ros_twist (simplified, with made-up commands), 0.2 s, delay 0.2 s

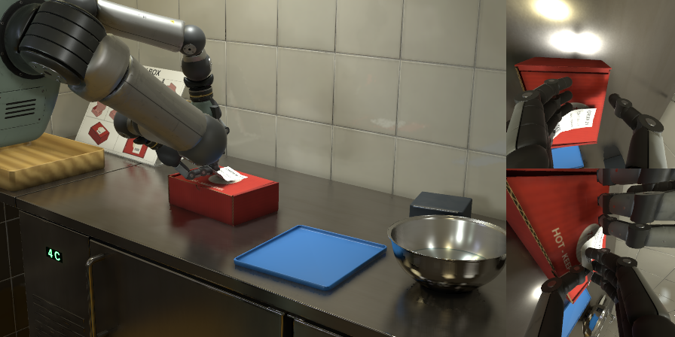R 643 4 112, 75 -33 -57, 60 -3 80, 0, tips 0 -7 144, 23 2 145, 0 7 147, -23 5 147. L 728 78 120, 14 -5 -99, 99 -7 14, 56, tips 0 37 144, 23 -36 146, 0 -36 146, -23 -36 146. Base. Camera -647 -1256 632, 73 63 -28, 65 -76 0

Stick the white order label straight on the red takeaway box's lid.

right_twist: {linear: {x: 0.000, y: 0.000, z: 0.000}, angular: {x: 0.00, y: 0.00, z: 0.00}}
right_gripper: {position: 0.001}
right_thumb: {thumb_x: 0.000, thumb_y: 0.000, thumb_z: 0.000}
right_index: {index_x: 0.000, index_y: 0.000, index_z: 0.000}
right_middle: {middle_x: 0.000, middle_y: 0.000, middle_z: 0.000}
right_ring: {ring_x: 0.000, ring_y: 0.000, ring_z: 0.000}
left_twist: {linear: {x: 0.028, y: -0.050, z: 0.013}, angular: {x: -0.01, y: -0.12, z: 0.00}}
left_gripper: {position: 0.050}
left_thumb: {thumb_x: 0.000, thumb_y: -0.006, thumb_z: 0.000}
left_index: {index_x: 0.000, index_y: 0.017, index_z: 0.000}
left_middle: {middle_x: 0.000, middle_y: 0.017, middle_z: 0.000}
left_ring: {ring_x: 0.000, ring_y: 0.017, ring_z: 0.000}
cmd_vel: {linear: {x: 0.000, y: 0.000}, angular: {z: 0.00}}
